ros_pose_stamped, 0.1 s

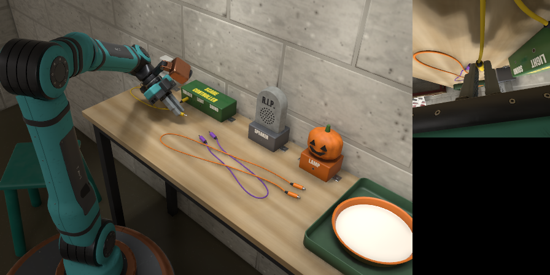R 523 26 51, 12 -73 -68, 99 16 -1, 11. Camera -369 -791 871, 62 49 -61, 61 -79 0
pose: {position: {x: 0.5232, y: 0.0258, z: 0.0513}, orientation: {x: 0.591, y: 0.700, z: -0.261, w: 0.304}}
gripper: {position: 0.0111}

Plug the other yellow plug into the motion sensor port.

pose: {position: {x: 0.5322, y: 0.0568, z: 0.0590}, orientation: {x: 0.526, y: 0.751, z: -0.229, w: 0.327}}
gripper: {position: 0.0001}
